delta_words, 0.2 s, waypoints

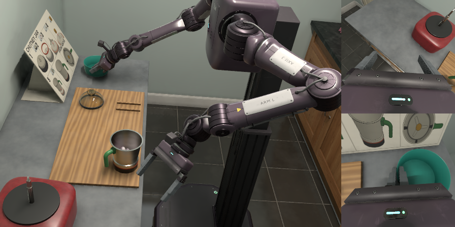R -278 1099 1775, -71 69 16, 9 -13 99, 7. L 38 884 831, -55 71 -44, -62 0 79, 110. Base. Camera 1148, 6 60 80, 99 -10 0

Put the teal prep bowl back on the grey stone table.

R right 1 down 3 near 1 tipaway 0 open 27 L right 0 B500500500
